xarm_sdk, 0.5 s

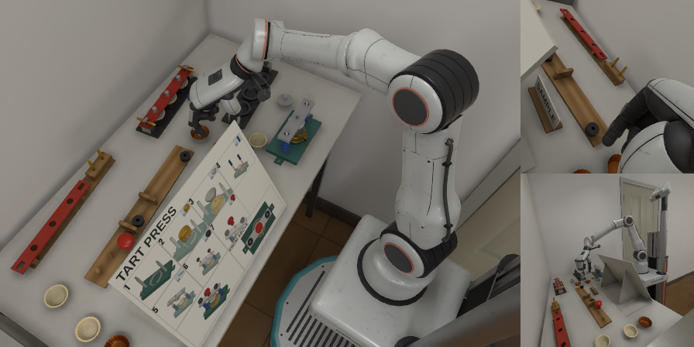R 618 -37 112, -4 4 -100, 78 63 -1, 34, tips 21 26 177, 22 100 178, 9 62 105, -14 58 93, -30 55 84. Base. Camera 152 467 973, 29 -45 -84, -83 -56 2
arm.set_servo_cartesian([618.4, -36.7, 112.1, -179.7, -3.4, 129.1])
arm.set_gripper_position(212)
arm.move_thumb(21.2, 25.8, 176.8)
arm.move_index(21.6, 100.4, 178.4)
arm.move_middle(8.9, 61.9, 105.5)
arm.move_ring(-14.0, 57.5, 93.3)
arm.move_little(-30.0, 55.4, 84.3)
base.move(0.0, 0.0, 0.0)

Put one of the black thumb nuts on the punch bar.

arm.set_servo_cartesian([673.1, 23.8, 67.8, -181.5, -7.8, 142.2])
arm.set_gripper_position(130)
arm.move_thumb(22.0, 38.3, 175.4)
arm.move_index(22.7, 90.8, 176.7)
arm.move_middle(8.8, 61.8, 104.1)
arm.move_ring(-14.0, 57.5, 92.6)
arm.move_little(-30.2, 55.4, 83.6)
base.move(-0.2, 0.1, 0.0)
